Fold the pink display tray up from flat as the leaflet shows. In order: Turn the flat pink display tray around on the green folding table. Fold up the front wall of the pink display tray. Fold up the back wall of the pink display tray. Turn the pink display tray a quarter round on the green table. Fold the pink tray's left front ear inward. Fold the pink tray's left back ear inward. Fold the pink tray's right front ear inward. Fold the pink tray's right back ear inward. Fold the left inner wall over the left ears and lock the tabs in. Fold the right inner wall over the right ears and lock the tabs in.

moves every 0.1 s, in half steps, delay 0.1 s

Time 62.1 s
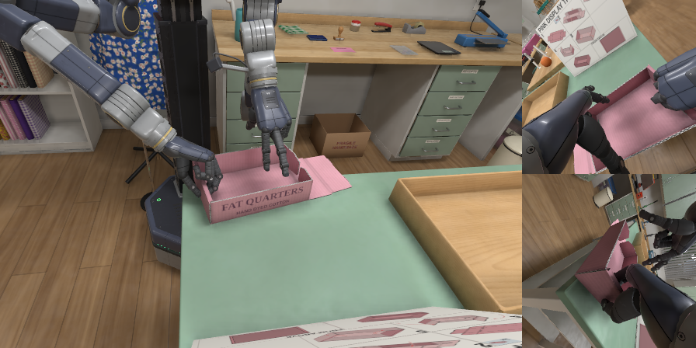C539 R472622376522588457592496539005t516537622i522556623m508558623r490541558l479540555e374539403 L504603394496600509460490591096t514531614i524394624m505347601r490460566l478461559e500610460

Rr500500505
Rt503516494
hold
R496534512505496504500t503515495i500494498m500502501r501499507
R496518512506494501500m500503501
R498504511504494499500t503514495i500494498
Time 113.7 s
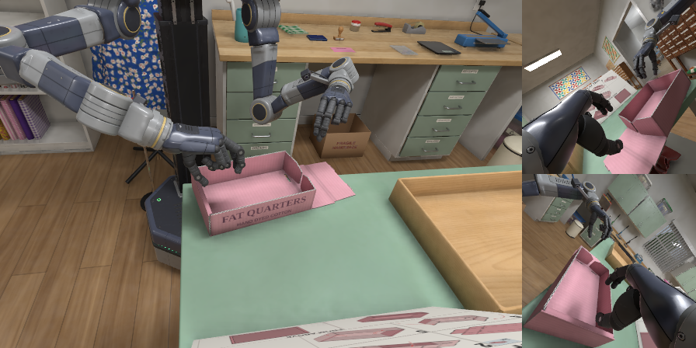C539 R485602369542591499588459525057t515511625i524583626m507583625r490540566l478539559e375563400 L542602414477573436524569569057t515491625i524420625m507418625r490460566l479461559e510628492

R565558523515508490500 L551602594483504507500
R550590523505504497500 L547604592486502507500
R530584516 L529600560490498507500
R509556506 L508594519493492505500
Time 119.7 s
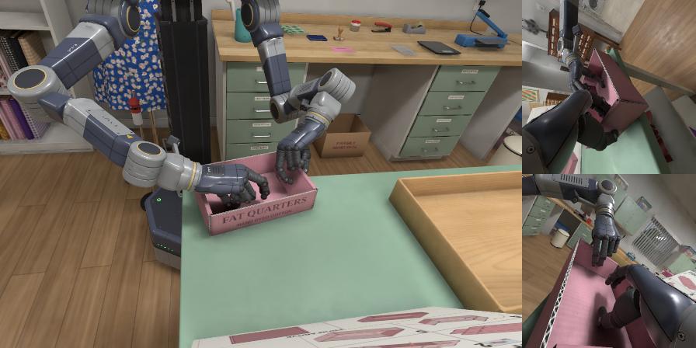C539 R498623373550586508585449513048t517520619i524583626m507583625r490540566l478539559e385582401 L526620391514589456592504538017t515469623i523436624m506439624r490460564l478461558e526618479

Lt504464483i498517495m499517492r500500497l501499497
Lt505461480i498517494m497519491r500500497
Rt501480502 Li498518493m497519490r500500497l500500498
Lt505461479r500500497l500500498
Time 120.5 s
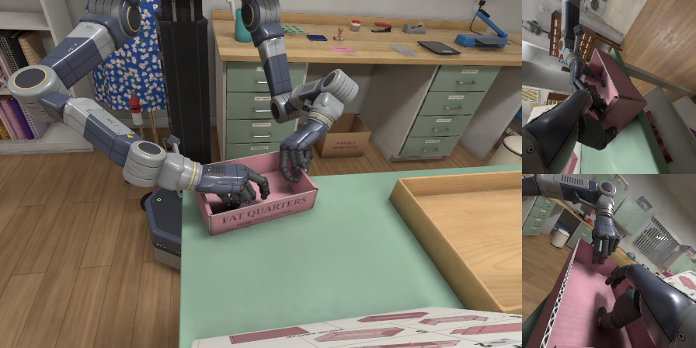C539 R498623373550586508585449513048t517520619i524583626m507583625r490540566l478539559e385582401 L528620392507588454593511535004t516463622i522445622m506445622r490460558l479460553e526619480

L502496506486518532500t503464480i498513495m499516492
L501494504486516529500t503465481m501517492r499499499l500499499
L502492503487516526500
L498492501495506511500i498516493m497519490r499498499
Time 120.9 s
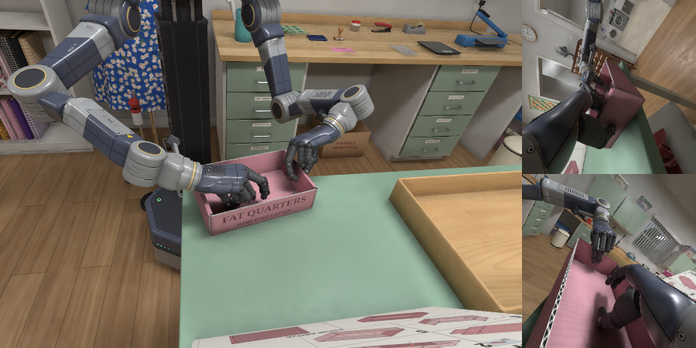C539 R498623373550586508585449513048t517520619i524583626m507583625r490540566l478539559e385581401 L528620392485583447592532523004t516461621i523443624m507443624r490459557l478459551e527619480

L493492497505494489500
L491492497510488479500
L493496497510486476500
L496498498507490483500
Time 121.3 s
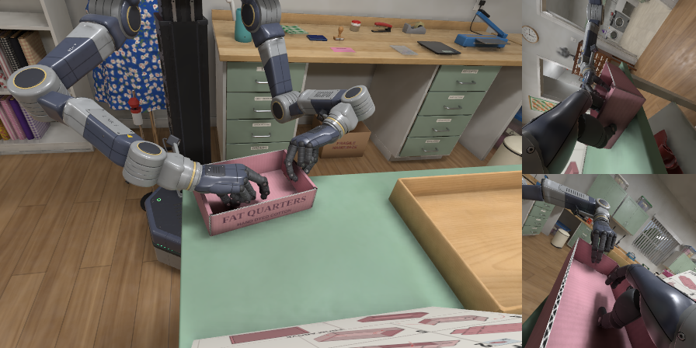C539 R498623373550586508585449513048t517520619i524583626m507583625r490540566l478539559e385581401 L528620392491585449593526527003t517461622i524443624m509443624r490457556l478458551e527619480

Lt501467483i497515493m496517490
Lt499474488i497511495m497514492r500499499
Lt499477490i498509496m497512494
Lm496512494
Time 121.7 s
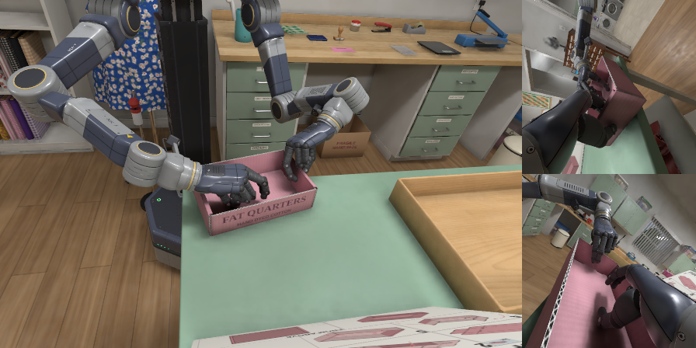C539 R498623373550586508585449513048t517520619i524583626m507583625r490540566l478539559e385582401 L528620392497587451593520530004t517462622i523443624m509444624r490457556l478458551e527619480

Lt499474488i498510496m496513493
L500504500501498494500t499484494i499506498m498508496
L496514498506492484500t500497499i500501499m501502499
L495522496510488479500t501502500i500499500m502499500
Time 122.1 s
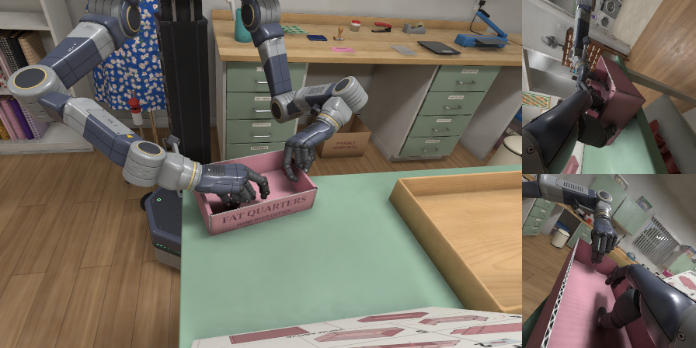C539 R498623373550586508585449513048t517520619i524583626m507583625r490540566l478539559e385582401 L528620392501587451593517532004t516462623i523443624m507443624r490457555l478458551e527619480

L496530498508492487500t501503500i500498500m502498500
L499528498i500498500
L501528502
L501534502i500501500
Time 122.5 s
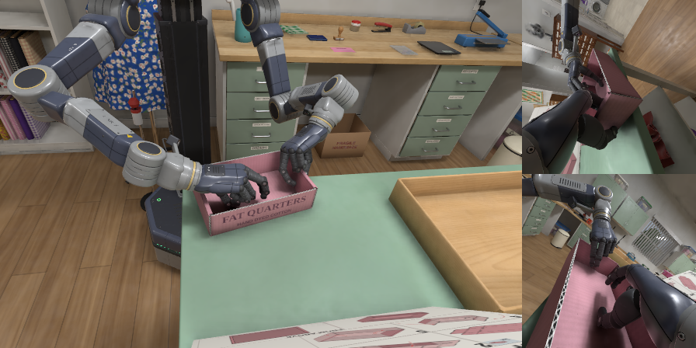C539 R498623373550586508585449513048t516520619i524583626m507583625r490540566l478539559e385582401 L527623392510588454593508537010t516466623i523441624m509441624r490456554l478458551e525620481

R501522504 L501534502i500502500r500501501
hold
Lt500498499r500501502
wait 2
R499520503500502500500 L502514503r500500503
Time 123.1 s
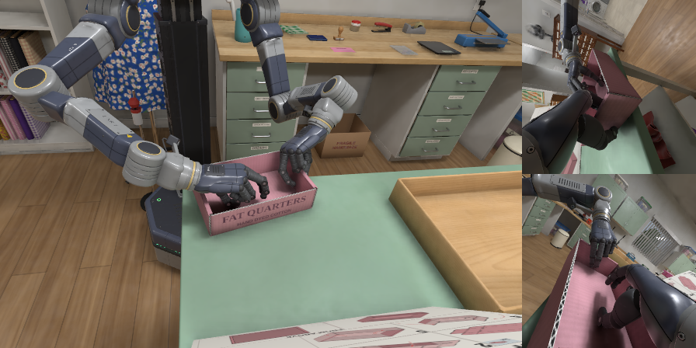C539 R498623374551586508585449513048t516520619i524583626m507583625r490540566l478539559e385582401 L527623392511587453593508537010t516466622i523443624m509441624r490457554l478458551e525620481

R498518501500508500500 L503498505t500497499
R497506495498532501500 L502494503t499501501i500497501m497501500r500503512l501503509
R493492490498556501500 L499490503500498500500t499498500i500499500m497503499r500503508l501502507
R489482491499558498500 Li500501500r500501503l501501503
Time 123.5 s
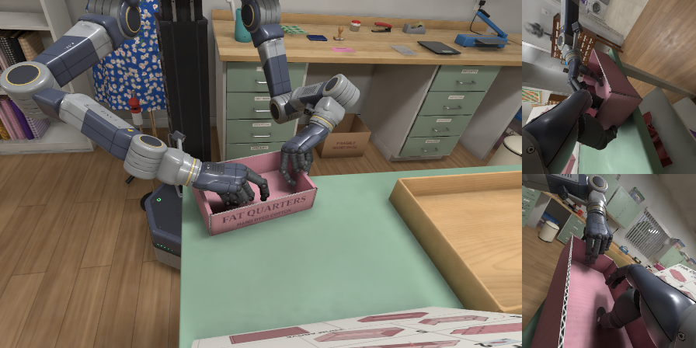C539 R498623372550586499586450498050t519518620i524583626m507583625r490540566l478539559e382580401 L528623392510589455593508537010t516466622i523440624m507441625r490459561l479461555e526619480

R489480491499548498500t498485500 L498496501t499503502i500498501m499497501r500500502l500500502
R496488481499530498500 L504498488m500495501
R506494467t498502501 L507498475t500504502r500500502
R509498457t498509503 L508500463t500501500m500499500r500500502l500500502
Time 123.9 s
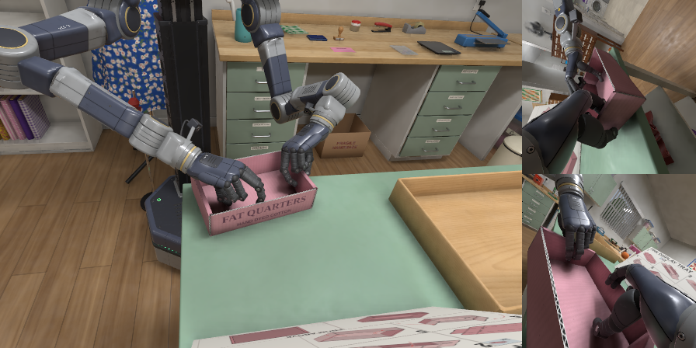C539 R497619366548586484582449473067t517501621i524583626m507583625r490540566l478539559e380563398 L529622389511589455592508538016t515469625i523438625m506437625r490460565l478461559e527618479

R510498454t498510503 L509498457r500500501
R509498460 L509498460m500501500
R507500468500500500500 L506500467
R505500482 L504500481
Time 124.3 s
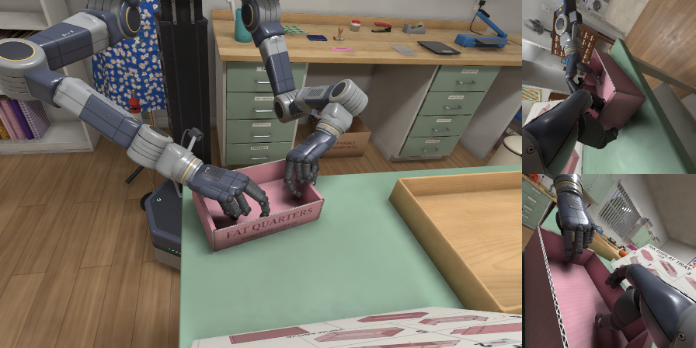C539 R499619357549586485582449473057t515511624i524583626m507583625r490540566l478539559e383568398 L530622380511589455592508537016t515469624i523438625m506438625r490460566l478461560e529613473

hold
L499498503
hold
hold
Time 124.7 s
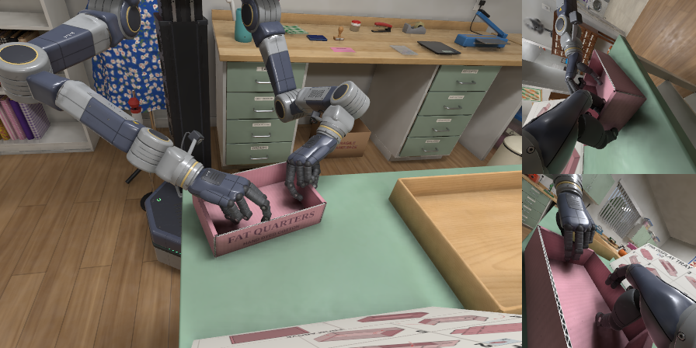C539 R499620356548586484582449473057t515511624i524583626m507583625r490540566l478539559e384569398 L531622379511589455592508537016t515469624i523438625m506438625r490460566l478461560e529613472

hold
L501500504
hold
L501498504
hold
L499500503
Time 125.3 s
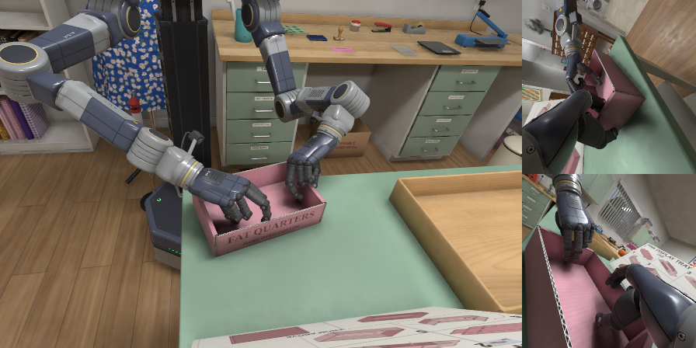C539 R499620356548586484582449473057t515511624i524583626m507583625r490540566l478539559e384569398 L531622380511589455592508537016t515469624i523438625m506438625r490460566l478461560e529613472

hold
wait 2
Re503488498
Re507480495
hold
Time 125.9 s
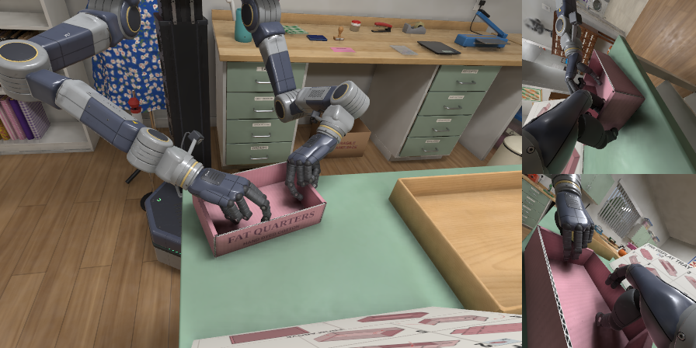C539 R499619356549586484582449473057t515511624i524583626m507583625r490540566l478539559e384568398 L531622380511589455592508537016t515469624i523438625m506438625r490460566l478461560e529613473

R499498503t500498500i500502500m500502500e509488496 Lt500502500i500498500m500498500
R495478511t500489500i500511500m500510500e502468496 Lt500510500i500489500m500490500
R490452524t500481500i500519500m500519500e487446499 L499498503t500518500i500481500m500482500e500500500
R486438529t500479498i500518499m500521500e485434503 L499494503t500525500i500475500m500476500e505498497
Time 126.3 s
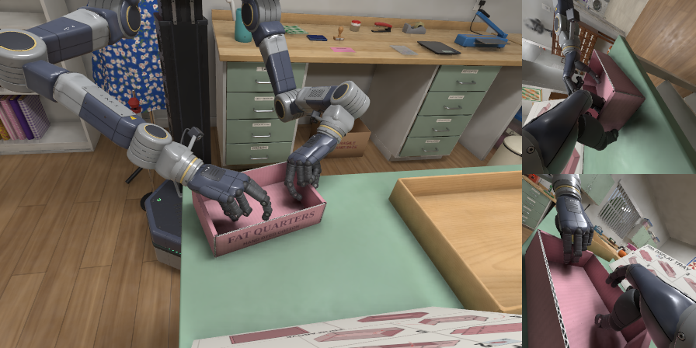C539 R499616357549586484582449473069t515505625i524589626m507589625r490540566l478539559e384563397 L531622380511589455592508537027t515474624i523432626m506432625r490460566l478461560e529613473

R488432525 L499484503t500527500i500474500m500473500
R485436525499502498500i500505499 L501460502498502504500t501525500i500474499m500473500
R480442531498504494500t500498500 L502432503497504509500t500519498
R469452539496508491500 L502412513500502524500
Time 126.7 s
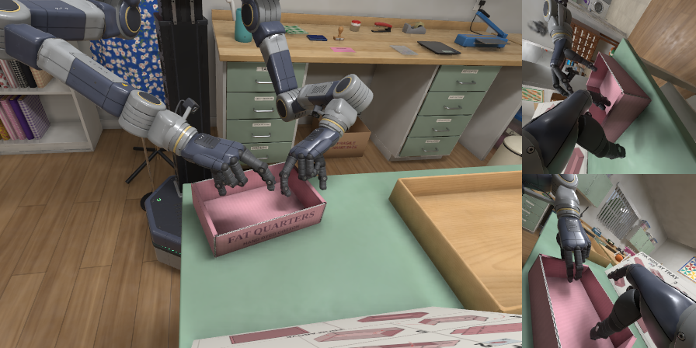C539 R495601364550585483580447472096t515488623i524604625m507606625r490540566l478539559e378546400 L531613380507588454593512536096t515508624i524396625m506396626r490460566l478461560e531610470

R459460546494510487500 L501406526502496542500
R454466549491512484500 L495422545501482550500
R452468550493512483500 L484444562495468549500
R452468550493512483500 L479456571493460549500
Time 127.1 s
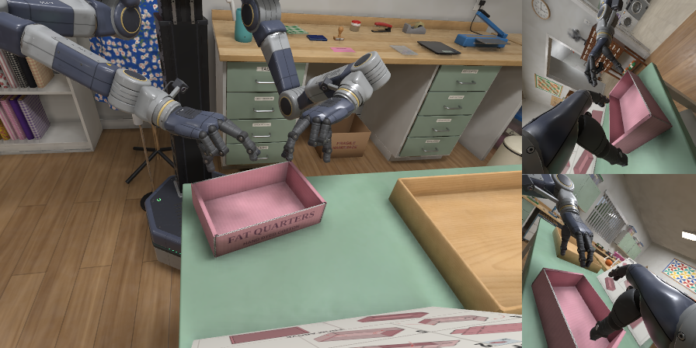C539 R485593374557578474571437468096t515488623i524606624m507607625r490540566l478539559e363548407 L528596389483586452578542547096t515512623i523394624m506394626r490460566l478461560e530612472

R454468549493512486500 L478460574493456549500
R455470551494514485500 L476462575493456549500
R457472550494514485500e451534541 L475462573493458549500
R468478534495508489500e464520532 L482472551497472534500
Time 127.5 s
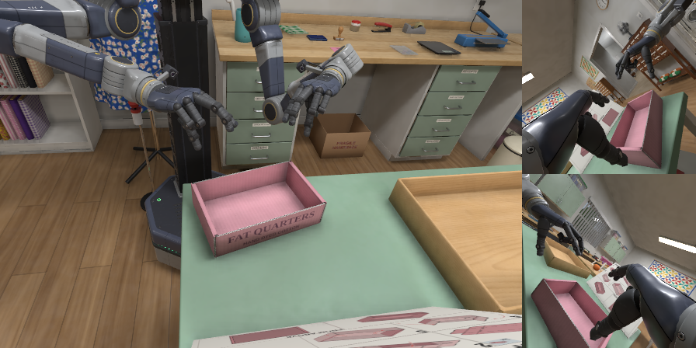C539 R477587383562570465561429465096t515488623i524606624m507607625r490540566l478539559e354553413 L524588402472576441544565562096t515512623i523394624m506394626r490460566l478461560e521622483

L493488522500488514500
L501500502501498504500
R503502501500500500500
L501500502
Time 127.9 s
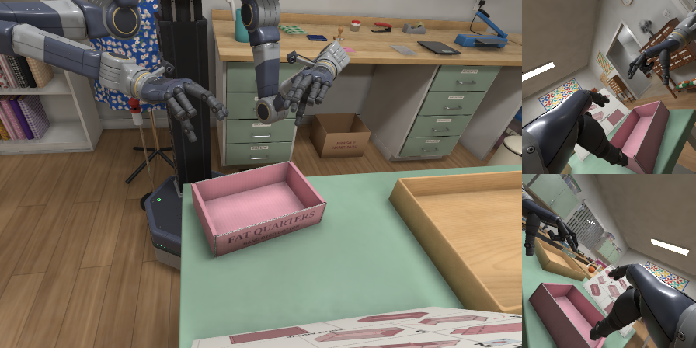C539 R474585385563567462558426465096t515488623i524606624m507607625r490540566l478539559e349556418 L522586406469572437531570565096t515512623i523394624m506394626r490460566l478461560e515626489

hold
R499498503
hold
hold
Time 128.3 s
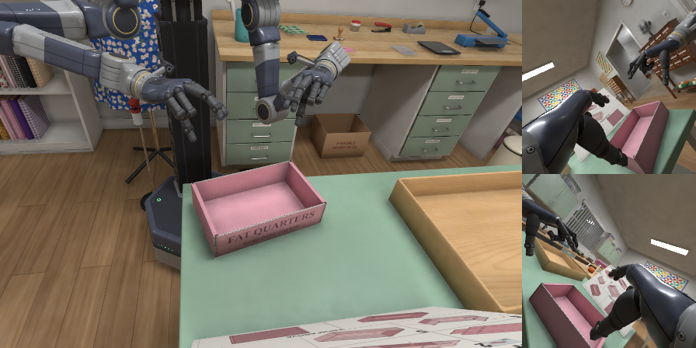C539 R474585385563567462558426465096t515488623i524606624m507607625r490540566l478539559e349556418 L522586407469572437531570565096t515512623i523394624m506394626r490460566l478461560e515626489

hold
hold
hold
hold
